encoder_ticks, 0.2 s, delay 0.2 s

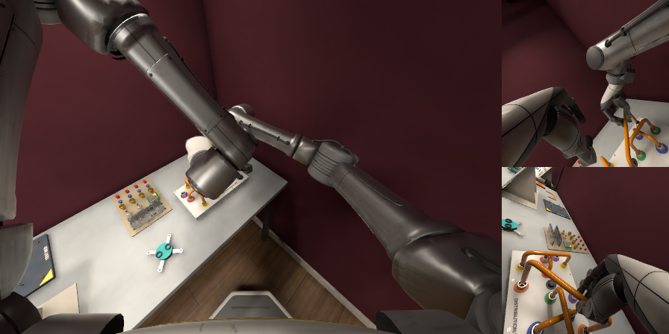R joints 68 14 -54 72 82 -64 -30, 666 145 938, -1 5 -100, 0 100 5, 6, tips 16 38 134, 27 61 135, 7 60 135, -11 47 60. L joints 124 33 -118 132 -120 94 -33, 514 145 1078, 38 25 -89, -83 -34 -45, 12, tips 17 -31 122, 18 -71 123, 7 -47 80, -11 -44 71. Torso joints 758. Base. Camera 136 -1 1456, 68 -1 -73, -1 -100 0
2817,2205,1429,2870,2981,1316,1709,6,16,38,134,27,61,135,7,60,135,-11,47,60,3459,2420,710,3546,684,3116,1674,12,17,-31,122,18,-71,123,7,-47,80,-11,-44,71,758,0,0,2048

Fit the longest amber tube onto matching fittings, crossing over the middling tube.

2811,2200,1427,2859,2979,1321,1697,0,17,53,129,25,53,133,6,52,131,-11,47,60,3459,2420,710,3546,684,3117,1674,12,17,-32,122,19,-72,123,7,-47,80,-11,-44,71,758,0,0,2048
